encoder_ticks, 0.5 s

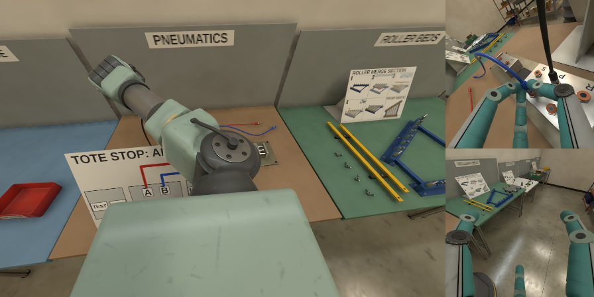R joints 100 113 -54 137 -78 62 -77, 316 -362 448, 83 43 -35, 28 -87 -40, 142, tips 0 -82 147, 71 41 147, -71 41 147. L joints 77 136 -146 76 -21 101 88, -31 559 94, 84 -40 -37, -43 -90 -1, 6, tips 0 22 145, 4 -1 146, -6 0 147. Torso joints 397. Base. Head 85 49. Camera 26 77 579, 6 65 -76, 100 -9 0
3191,3339,1428,3602,1157,2753,1175,142,0,-82,147,71,41,147,-71,41,147,2923,3595,382,2916,1814,3199,3054,6,0,22,145,4,-1,146,-6,0,147,397,0,0,2048,3015,2606

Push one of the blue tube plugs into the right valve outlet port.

3191,3339,1428,3602,1157,2753,1175,142,0,-82,147,71,41,147,-71,41,147,2933,3597,380,2913,1808,3194,3059,27,0,-1,133,-28,16,117,27,16,118,397,0,0,2048,3015,2606
